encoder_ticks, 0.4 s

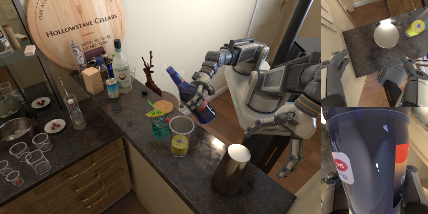R joints -52 104 31 11 -40 -65, 434 367 134, 46 78 -42, -56 63 54, 34, tips 0 -31 144, 12 20 144, -12 20 143. L joints 77 125 71 20 -108 47, 231 608 187, 38 17 -91, 42 -91 0, 119, tips 0 69 145, 12 -67 147, -12 -67 147. Torso joints 689. Camera 489 951 634, 6 -75 -66, -100 -8 0
1458,3232,31,2172,1597,1311,34,0,-31,144,12,20,144,-12,20,143,2929,3469,71,2281,818,2583,119,0,69,145,12,-67,147,-12,-67,147,689

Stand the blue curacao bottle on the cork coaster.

1436,3242,33,1835,1575,1518,19,0,0,132,12,1,138,-12,9,140,2929,3469,71,2281,818,2582,119,0,68,146,12,-67,147,-12,-67,147,690
